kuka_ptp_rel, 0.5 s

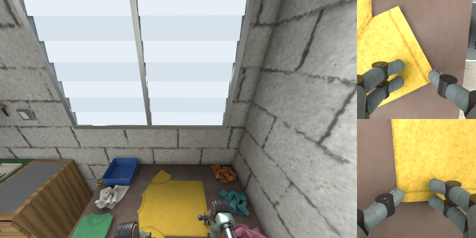R joints 4 -6 80 0 -82 0, 443 -166 29, 3 12 -99, 100 0 3, 30, tips 0 -24 145, 12 23 146, -12 23 147. L joints -11 -6 95 7 -82 -2, 356 153 28, 3 -22 -97, -100 0 -3, 29, tips 0 24 145, 12 -23 147, -12 -23 147. Torso joints 930. Base. Head 0 28. Camera 143 0 880, 88 0 -47, 0 -100 0

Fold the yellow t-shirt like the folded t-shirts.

R: PTP_REL {A1 -0.01, A2 0.02, A3 -0.52, A4 0.02, A5 0.72, A6 0.01}
R: GRIP(30.2)
L: PTP_REL {A1 0.14, A2 -0.02, A3 -0.58, A4 -0.01, A5 0.45, A6 -0.05}
L: GRIP(29.9)
